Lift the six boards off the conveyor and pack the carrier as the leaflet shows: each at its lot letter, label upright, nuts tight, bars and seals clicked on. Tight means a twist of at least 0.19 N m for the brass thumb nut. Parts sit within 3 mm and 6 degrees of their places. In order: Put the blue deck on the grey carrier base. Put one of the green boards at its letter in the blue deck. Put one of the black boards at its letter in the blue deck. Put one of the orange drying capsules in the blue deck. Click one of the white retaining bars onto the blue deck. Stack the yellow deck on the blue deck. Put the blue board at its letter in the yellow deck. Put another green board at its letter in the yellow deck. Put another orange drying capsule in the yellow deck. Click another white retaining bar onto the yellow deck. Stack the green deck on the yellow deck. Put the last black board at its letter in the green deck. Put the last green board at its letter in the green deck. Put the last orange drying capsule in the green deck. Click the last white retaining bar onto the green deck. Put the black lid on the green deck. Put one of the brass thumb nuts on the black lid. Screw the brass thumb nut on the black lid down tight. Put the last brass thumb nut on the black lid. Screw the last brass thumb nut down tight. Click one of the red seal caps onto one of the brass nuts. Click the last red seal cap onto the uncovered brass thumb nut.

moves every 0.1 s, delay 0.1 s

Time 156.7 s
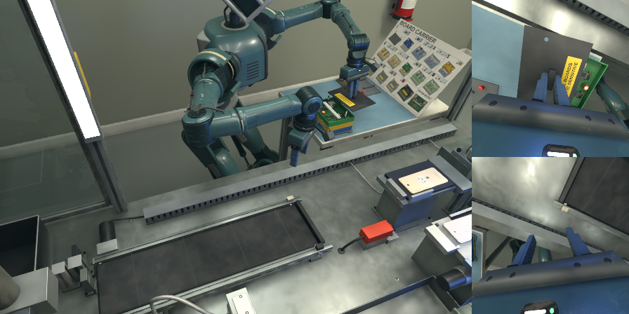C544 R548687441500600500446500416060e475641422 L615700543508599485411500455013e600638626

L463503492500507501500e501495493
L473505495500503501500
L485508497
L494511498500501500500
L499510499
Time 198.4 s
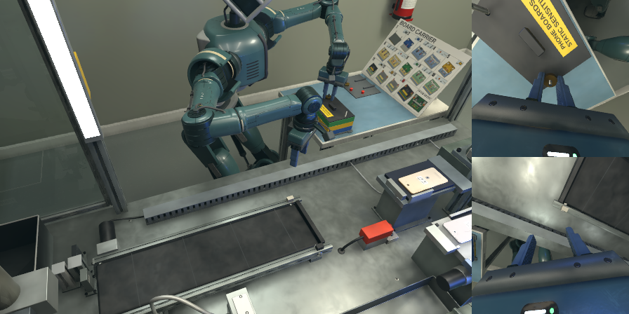C544 R548687441500600500446500416060e475640422 L598711557500600501416499554024e598640630

L500500500500557500500
L501500500500556499500
L501500500500557499500
L501500500500557499500e500499499
L501500499500557500500
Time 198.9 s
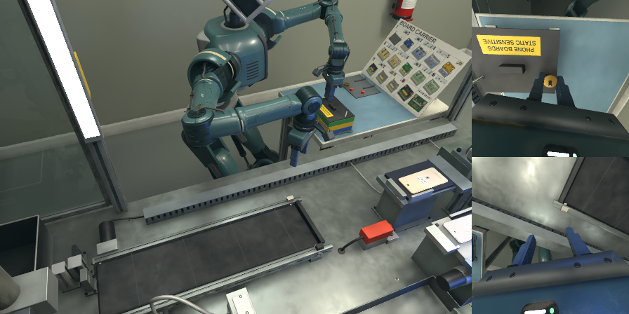C544 R548687441500600500446500416060e475641422 L597711557500600501495499600023e598641631

L501500499500557500500
L501500499500557500500e500500501
L501500499499557499500
L501500499499557500500
L500500499500557500500e501500498
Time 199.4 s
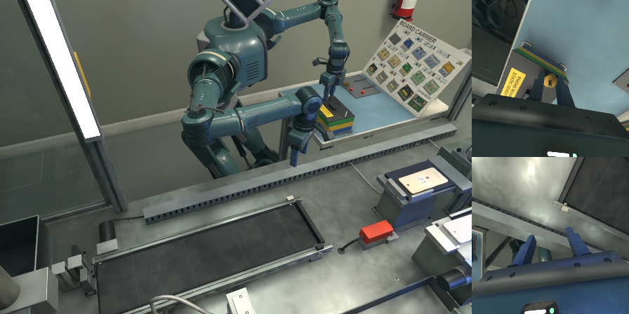C544 R548687441500600500446500416060e475641422 L598711557500600501584500555023e598641631

L500500498500557500500
L500500498499557500500
L500500498499557500500e500502499
L500500498499557500500
L499500498499558500500
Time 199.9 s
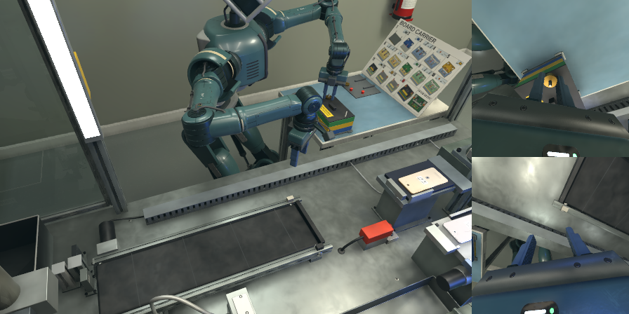C544 R548687441500600499446500416060e475640422 L598711557500600501590501456023e598642631

L499500499499555500500e499499501
L499500499499541500500
L499500499500528500500
L499500499500520500500
L499500499500519500500
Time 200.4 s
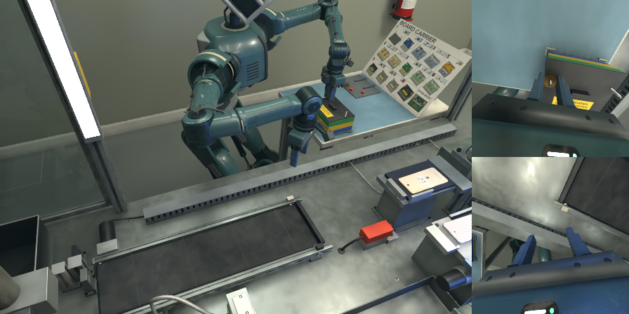C544 R548687441500600500446500416060e475641422 L598711557500600501528501404023e598642631

L499500499500519500500
L499500499500519500500
L499500499500519500500
L499500499500519500500
L499500499500519500500e500497501
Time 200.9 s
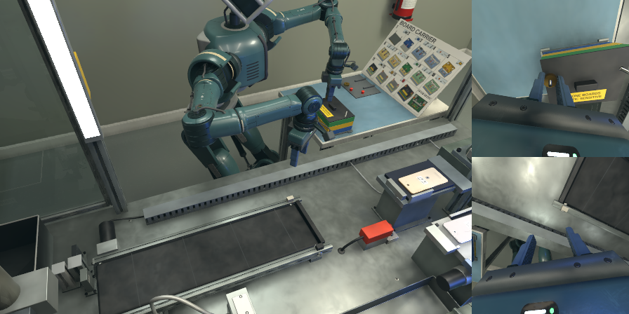C544 R548687441500600499446500416060e475641422 L598711557500600501494501400023e598642631

L499500499500518500500
L499500499500518500500
L499500500499519500500
L499500500500520500500
L499500500500519500500
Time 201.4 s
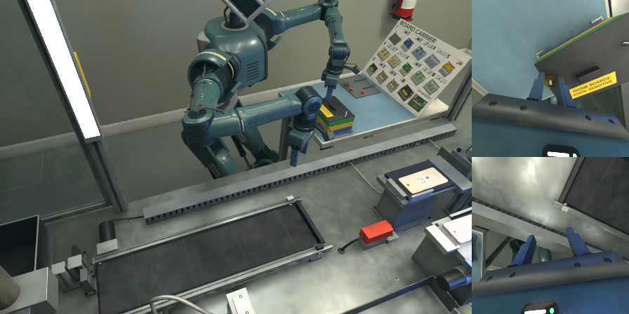C544 R548687441500600500446500416060e475641422 L598711557500600501461501408023e598642631

L499500500500519500500
L499500500500518500500
L499500500500514500500
L499500500500509500500
L499500500500507500500
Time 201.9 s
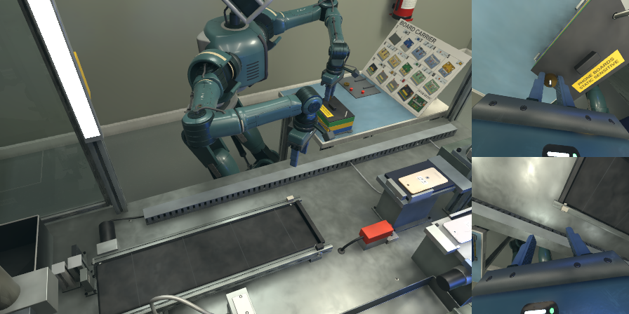C544 R548687441500600500446500416060e475641422 L598711557500600501434501425023e598643631

L500500500500500500500
hold
hold
hold
hold
L500500500500504500500
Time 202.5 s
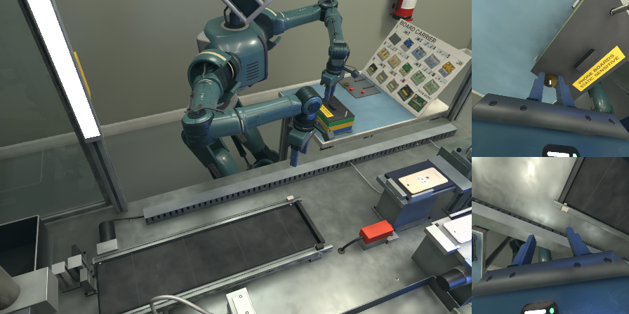C544 R548687441500600500446500416060e475641422 L598711557500600501432501427023e598643631

L500500500500509500500
L500500500500512500500
L500500500500512500500
L500500500500508500500
hold
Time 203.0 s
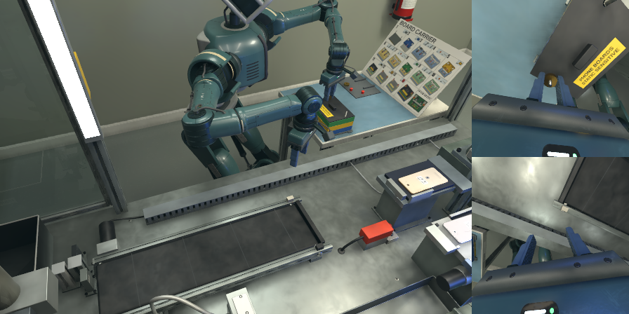C544 R548687441500600500446500416060e475641422 L598711557500600501422501437023e598643631

hold
L500500500500505500500
L500500500500508500500
L500500500500506500500
L500500500500503500500
